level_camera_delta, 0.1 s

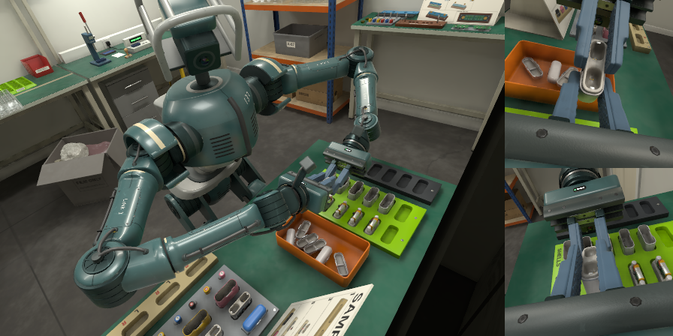R 107 492 520, 64 34 69, 73 -1 -68, 17. L 114 527 527, -64 31 -70, -73 1 68, 21. Base. Camera 643, -10 63 77, 99 15 0

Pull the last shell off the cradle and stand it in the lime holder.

R500501500500500500483 L500499500500500500515 B500500500
